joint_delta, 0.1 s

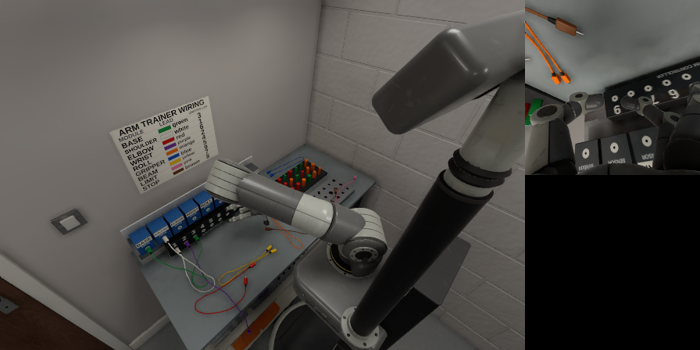R joints -39 65 -46 128 -24 -52 11, 590 -44 107, 54 -2 -84, 35 92 20, 26, tips 0 -26 158, 30 124 157, 0 24 160, -30 125 157. Torso joints 965. Base. Camera -52 457 1084, 55 -50 -67, -68 -73 -2

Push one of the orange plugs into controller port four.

R537535488484495496505499t500500500i500500500m500500500r500501500 B500500500
